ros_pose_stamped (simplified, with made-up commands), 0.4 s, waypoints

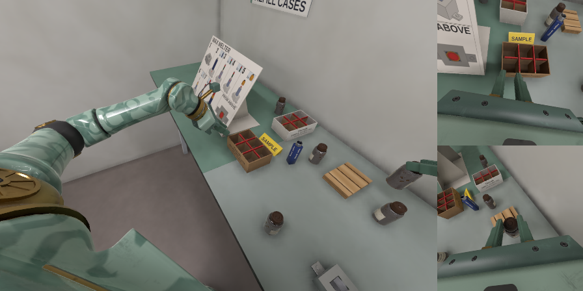R 599 -235 1032, 59 47 -66, 63 -77 1, 29. L 542 264 959, 49 -45 -75, -67 -74 0, 20. Base. Camera 138 42 1364, 59 36 -73, 52 -85 0
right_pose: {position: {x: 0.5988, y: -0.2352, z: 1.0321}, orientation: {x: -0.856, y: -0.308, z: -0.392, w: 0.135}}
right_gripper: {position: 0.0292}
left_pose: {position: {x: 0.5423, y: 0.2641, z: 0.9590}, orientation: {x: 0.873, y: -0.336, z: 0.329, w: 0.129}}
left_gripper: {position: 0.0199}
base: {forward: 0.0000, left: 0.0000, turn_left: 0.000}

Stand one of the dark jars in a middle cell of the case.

right_pose: {position: {x: 0.5829, y: -0.0932, z: 1.0582}, orientation: {x: -0.825, y: -0.381, z: -0.380, w: 0.172}}
right_gripper: {position: 0.0002}
left_pose: {position: {x: 0.5427, y: 0.2881, z: 0.9606}, orientation: {x: 0.858, y: -0.348, z: 0.350, w: 0.144}}
base: {forward: 0.0001, left: 0.0000, turn_left: 0.000}
